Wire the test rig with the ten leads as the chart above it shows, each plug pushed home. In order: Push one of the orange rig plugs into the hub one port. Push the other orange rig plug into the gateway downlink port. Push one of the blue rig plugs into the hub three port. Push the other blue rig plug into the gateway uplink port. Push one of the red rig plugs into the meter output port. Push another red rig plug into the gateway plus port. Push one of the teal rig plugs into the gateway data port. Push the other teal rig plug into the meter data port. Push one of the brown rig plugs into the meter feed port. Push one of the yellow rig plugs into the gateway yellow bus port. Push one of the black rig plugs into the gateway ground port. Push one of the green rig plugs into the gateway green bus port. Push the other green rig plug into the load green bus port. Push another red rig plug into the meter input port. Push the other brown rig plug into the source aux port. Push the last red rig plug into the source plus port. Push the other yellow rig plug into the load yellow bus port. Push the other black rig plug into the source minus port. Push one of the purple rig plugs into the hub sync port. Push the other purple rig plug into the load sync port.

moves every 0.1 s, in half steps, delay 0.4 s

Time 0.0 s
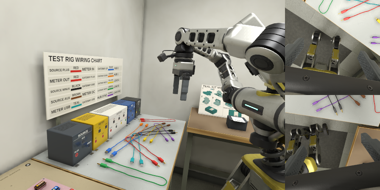C511 R563523498500600500495500600110e628490523 L537530406500600500495500600110e572487344

hold
R500494500 L500494500
R500482500e500482500 L500482500e500482500
R500466500e500464500 L500466500e500464500
R500454500e500454500 L500452500e500456500
R500446500e499452497 L500446500e501454503
R500452500e499454497 L500452500e502456501
R500460500e500460500 L500460500e500458500
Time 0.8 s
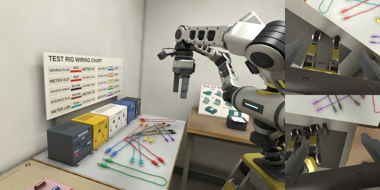C511 R563520498500600500495500600110e628489522 L537527406500600500496500600110e572486344

R500462500e499460502 L500462500e500460500
R500468500e501462503 L500468500e499460497
R500482500e500476504 L500482500e497472496
hold
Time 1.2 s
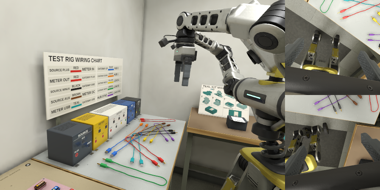C511 R563510498500600500495500600110e628478522 L537516406500600500495500600110e572476344

hold
R500500500 L500500500
hold
hold
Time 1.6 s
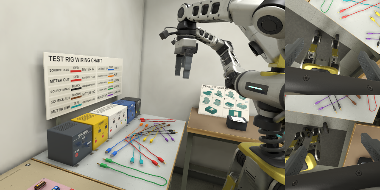C511 R563504498500600500495500600110e628471523 L537510406500600500495500600110e572468344

hold
R499500497497504501500
R498502495495508502500
R495506491493512501500
R495506487488516501500
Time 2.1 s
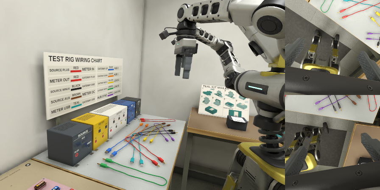C511 R563504498500600500495500600110e628471523 L537511406500600500495500600110e572468344

R493508481486520502500e506502501
R492508479483526503500e508502502
R491508476479532501500e507504503
R489508473474536499500e506508505
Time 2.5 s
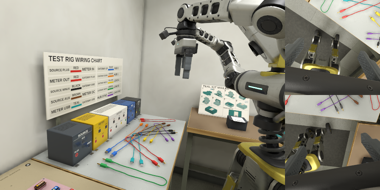C511 R563505497499600497501503600110e628471523 L537511406500600500495500600110e572468344

R486508469472540498500e506510505
R485506466469544496500e508510506
R484502464465548495500e510510507
R480498462460552490500e510512507
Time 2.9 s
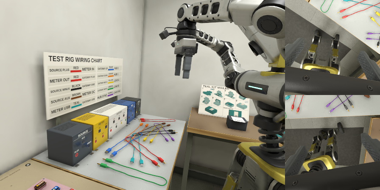C511 R561507491495598482523518595110e629473524 L537511406500600500495500600110e572468344

R478496461458556487500
R475490464453560482500
R472486465449564476500
R471482469446564470500
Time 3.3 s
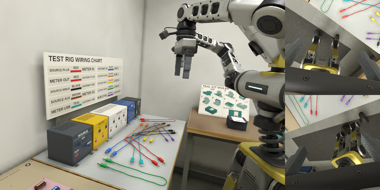C511 R558508485490593464550536579110e631474525 L537511406500600500495500600110e572468344

R469478472443564467500e509518509
R464474479438566462500e510522511
R460470486433566455500e511518510
R458470496428564451500e509518509
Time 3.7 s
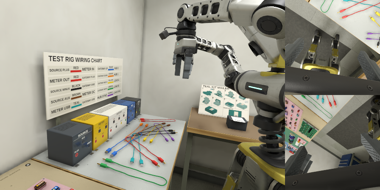C511 R553506477480578440582546533110e633477526 L537511406500600500495500600110e572468344

R456472504425562447500e509520509
R454472514422560444500e509520509
R451476524420558440500e507520508
R452482533416554439500e507520508
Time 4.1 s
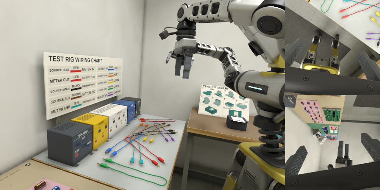C511 R545500472464553423593520471110e635480528 L537511406500600500495500600110e572468344

R452490542412552437500e507520508
R455498550408550437500e507520508
R456508557405548438500e507520508
R458520562405546438500e506520507
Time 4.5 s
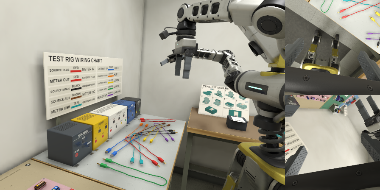C511 R535495475444526421566455439110e636485530 L537511406500600500495500600110e572468344

R462532568404544440500e506522507
R465544574403548444500e508520506
R471562581400552445500e508520506
R481584588400556445500e508522506
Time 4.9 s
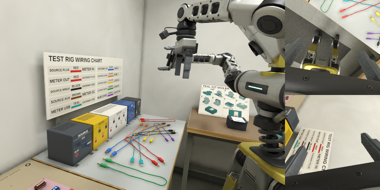C511 R523495487421506438505401484110e638490532 L537511406500600500495500600110e572468344

R493602591408558446500e508526506
R508612583423558448500e506524505
R521616578434560452500e505526504
R534616564450552455500e507522503
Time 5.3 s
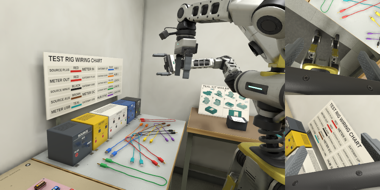C511 R517504501407506463474418551110e639493533 L537511406500600500495500600110e572468344

R543610549463544456500e505518503
R549602536474536457500e505516503
R554592525482530458500e504516502
R556584517485524462500e502518501
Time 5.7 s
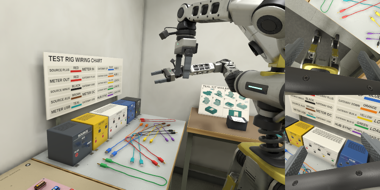C511 R518527520405530495486472595110e641499534 L537511406500600500495500600110e572468344

R555574510486520465500e502512501
R552564502489514466500e504510502
R549554499492510470500e504512502
R543544498492508474500e502510501
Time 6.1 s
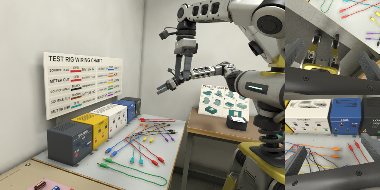C511 R529550528420559511510494599110e642503534 L537511406500600500495500600110e572468344

R537536497494508480500e502508501
R529528496495506482500e499508502
R520518494497502488500e497508501
R512510497499502493500e502504501
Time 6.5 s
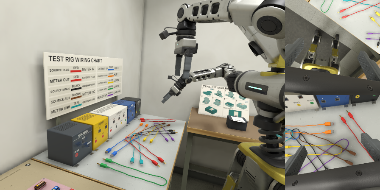C511 R540564529439578514521499598110e643506535 L537511406500600500495500600110e572468344

R506504501
R502502501
hold
hold
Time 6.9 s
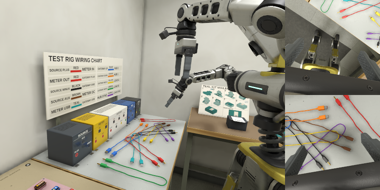C511 R547570528450586513525500597110e643507535 L537511406500600500495500600110e572468344

hold
B506500507
B520500523
B535501541
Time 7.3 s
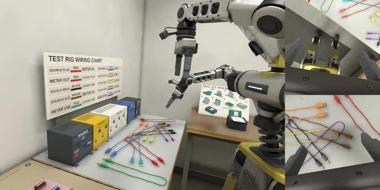C511 R547571528451586513525500597110e643507535 L537511406500600500495500600110e572468344

R490502498499498497500 L491504496 B544502551
R493500497 B544502550
B535502540
B519501523
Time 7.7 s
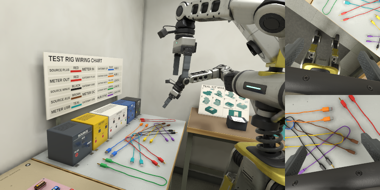C511 R533571522450586510519500598110e627507534 L530510399499600500489500599110e569468339

R505498503 L505498503 B507500501
R508498506 L506498505 B509500480
R505500504 B519499461
R497504501500502500500 L493502501 B529498448
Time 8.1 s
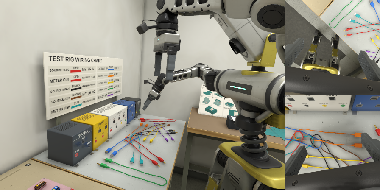C511 R504571506451587503507500600110e600508531 L516511384500600500477500597110e563468331

B535498440
B536499439
B533499444
L500500500 B526499456
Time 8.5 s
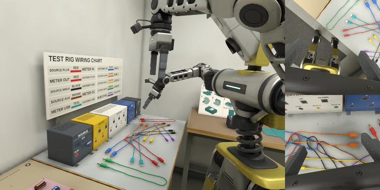C511 R508570514450587507514500599110e601507531 L510510391500600500485500599110e554468332

B516499473
R501498498
L504498495
R499498497
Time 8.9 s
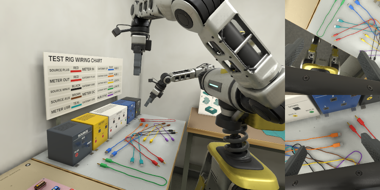C511 R513571529453587516532500595110e609507529 L494511408500600500502500600110e527468342

hold
hold
hold
hold
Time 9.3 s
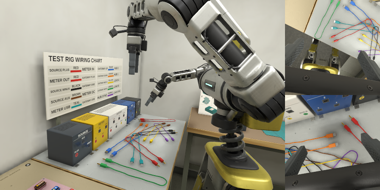C511 R515571532453587517535500594110e610507529 L492511411500600500505500600110e520468346

R495504496500514500460 L502500490
R492512489500528500460 L504500478
R490518484500540500460 L507498457
R489522482500550500460 L511498439
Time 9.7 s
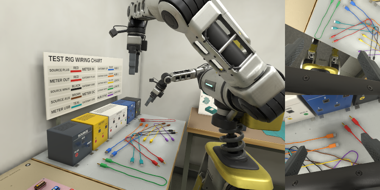C511 R514571532453587517535500594110e610507529 L492511411500600500505500600110e520468346

R486524478500558500460 L514498423
R485526475500564500481 L515498412e523504418
R487528476500566500500 L515498401e530506412
R489530477500568500500 L518496396e535514410
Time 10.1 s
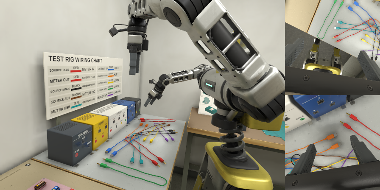C511 R512574529458587528556500583056e605509531 L493510404500600500505500600110e521468341

R493534477500568500500 L520496395e537520411
R496536476500566500500 L520498397e541526417
R499536478500564500500 L518498400e542528425
R502536481500560500500 L515498407e539530435
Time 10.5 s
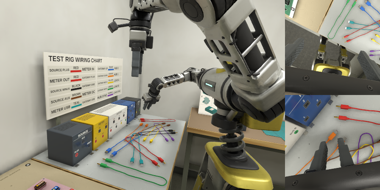C511 R509580524476587544588500548022e587516534 L497510384500600500505500600110e526469323

R506532487500552500500 L513496420e536528446
R509528491500542500500 L513498433e530524459
R507520494499530502500 L509498451
R505514498499520502500 L505500469
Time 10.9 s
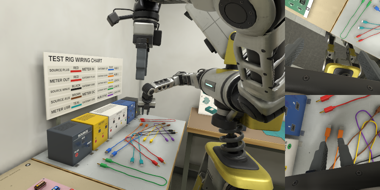C511 R509587519500587550600500501022e568524533 L501509362500600501505499600110e535475304

L502500486
R502502501500502500500
R500500500
hold
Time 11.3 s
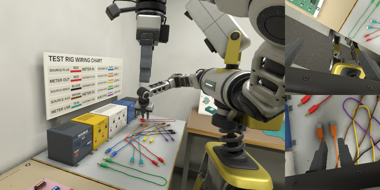C511 R510593517513587548596500473022e561528530 L503509349500600500506500600110e541480294

R499502502
R504518511
R508538521
R509552528
R510554531
R509548528
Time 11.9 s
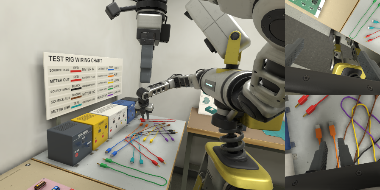C511 R510594518515587548596500470022e561528530 L503509348500600500505500600110e542481293

R507540523500500500500
R504528515
R503518508
R501508503
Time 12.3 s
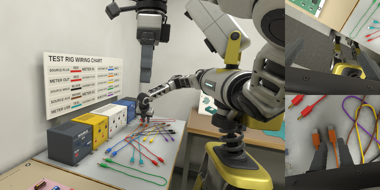C511 R512604523515587548596500470022e563530530 L503509348500600500505500600110e542481293

hold
R500500500
hold
R500500500500500500478
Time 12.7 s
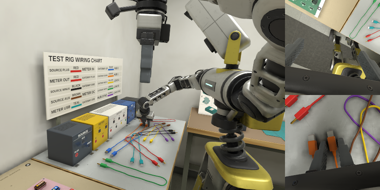C511 R514610527515587548596500470022e563531530 L503509348500600500505500600110e542481293

hold
hold
hold
R499500502500498500500
R497494501500486500500
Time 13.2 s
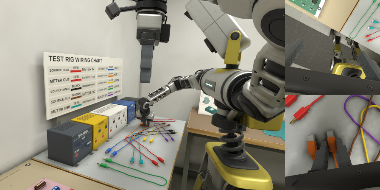C511 R513610527515587548596500470014e563531530 L503509348500600500505500600110e542481293

R497486501500470500500
R496480500500454500500
R493476501500444500500
R491472500500438500500
